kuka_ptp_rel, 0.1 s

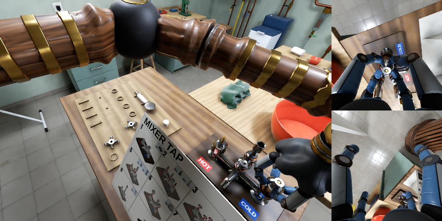R joints -37 104 80 117 73 92 8, 558 -416 322, 0 0 -100, 0 100 0, 195, tips 0 -110 179, 109 0 179, 0 109 179, -109 0 179. L joints 20 90 -97 74 -88 83 -86, 798 50 130, 0 0 -100, -77 -64 0, 39, tips 0 28 178, 30 0 179, 0 -30 179, -29 0 179. Torso joints 348. Base. Camera 439 43 569, 32 62 -71, 91 -41 4

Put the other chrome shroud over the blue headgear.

L: PTP_REL {A1 0.05, A2 -0.32, A3 -0.26, A4 0.09, A5 -0.25, A6 -0.34, A7 0.08}
L: GRIP(24.2)
L: SET_index({index_x 0.1, index_y -1.0, index_z -0.3})
